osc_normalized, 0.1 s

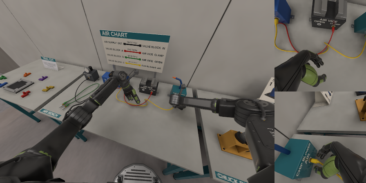R 603 -303 48, 74 3 -67, -24 -92 -31, 28, tips 15 25 124, 24 68 125, 6 68 125, -10 41 65, -22 39 59. L 516 19 122, -57 -54 -61, -69 -8 72, 28, tips 15 -25 124, 24 -68 125, 7 -68 125, -10 -41 66, -21 -40 59. Base. Camera 108 3 628, 71 4 -70, 5 -100 0

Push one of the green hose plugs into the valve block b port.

[-0.043, 0.014, 0.071, 0.000, 0.000, 0.000, 0.41, 0.000, 0.000, 0.000, 0.000, 0.000, 0.000, 0.000, 0.000, 0.000, 0.000, -0.006, 0.005, 0.000, 0.000, 0.000, -0.051, 0.059, 0.010, 0.028, -0.036, -0.103, 0.41, 0.000, 0.000, 0.000, 0.000, 0.000, 0.000, 0.000, 0.000, 0.000, 0.000, 0.000, 0.000, 0.000, 0.000, 0.000, -0.001, 0.000, -0.001]
